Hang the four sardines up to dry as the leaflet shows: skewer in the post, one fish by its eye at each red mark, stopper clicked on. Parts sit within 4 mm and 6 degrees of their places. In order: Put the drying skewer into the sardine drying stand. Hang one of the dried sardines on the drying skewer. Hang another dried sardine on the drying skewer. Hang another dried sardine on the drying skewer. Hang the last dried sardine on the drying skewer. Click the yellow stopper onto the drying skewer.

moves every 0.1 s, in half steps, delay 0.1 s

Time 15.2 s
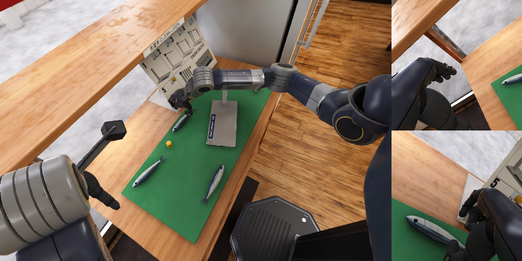C556 R468655381496600494419500559026t516519606i516575608m506543574r490540566l479539560e567623386 L437592279500600500586500448096t515512623i521394624m504394625r487393622l472396602e468597212

R502520499
R503536501
R503548501
R502548499
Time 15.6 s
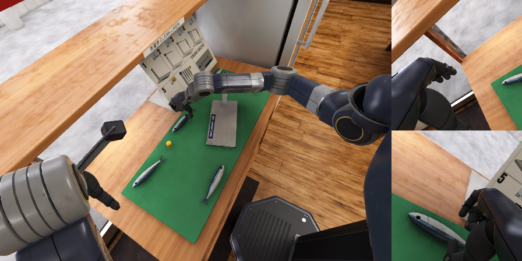C556 R469662381496600494419500558026t516519606i516575608m506543574r490540566l479539560e568626385 L437592279500600500586500448096t515512623i521394624m504394625r487393622l472396602e468597212

R502542499
R502534499
R502526499e501506497
R502518499
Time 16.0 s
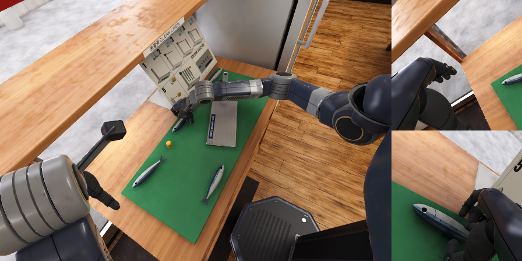C556 R468671381496600494419500558026t516519606i516575608m506543574r490540566l479539560e569631384 L437592279500600500586500448096t515512623i521394624m504394625r487393622l472396602e468597212

R503510501
hold
R502500499
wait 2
R503496498t500504500i500495500
R503494498
